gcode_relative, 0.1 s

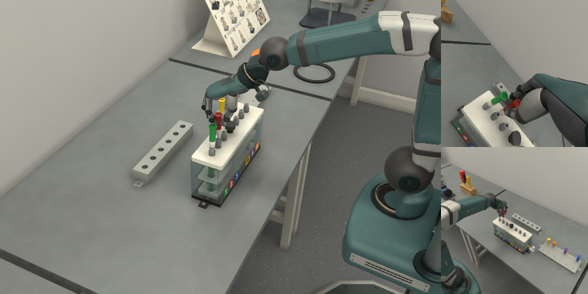R 517 129 230, 7 0 -100, 96 26 6, 6, tips 15 36 124, 24 55 125, 5 59 125. Base. Camera 24 1015 938, 38 -69 -62, -87 -49 2

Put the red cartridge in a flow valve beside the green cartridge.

G91 G1 X0.0 Y0.1 Z-2.3 A0.0 B0.0 C0.0 S0.0
